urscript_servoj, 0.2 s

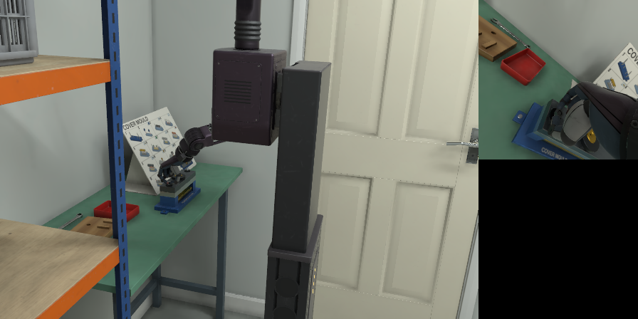R joints -4 59 -29 115 15 -54 59, 391 -283 95, 0 0 -100, 99 -14 0, 5, tips 14 27 90, 15 52 92, 5 38 53, -9 36 48, -19 35 43. Torso joints 812. Base. Camera -247 1107 663, 25 -92 -30, -96 -28 4
servoj([-0.0762, 1.0239, -0.5110, 2.0083, 0.2553, -0.9403, 1.0280])
rq_move(239)
set_thumb([0.014, 0.027, 0.090])
set_index([0.015, 0.052, 0.092])
set_middle([0.005, 0.038, 0.053])
set_ring([-0.009, 0.036, 0.048])
set_little([-0.019, 0.035, 0.043])
set_torso([0.812])
set_base([0.000, 0.000, 0.0000])

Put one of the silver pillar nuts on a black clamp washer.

servoj([0.0432, 1.1794, -0.6858, 1.9246, 0.5352, -0.6041, 0.6318])
rq_move(218)
set_thumb([0.013, 0.022, 0.090])
set_index([0.014, 0.055, 0.091])
set_little([-0.018, 0.035, 0.043])
set_base([0.000, 0.000, 0.0001])
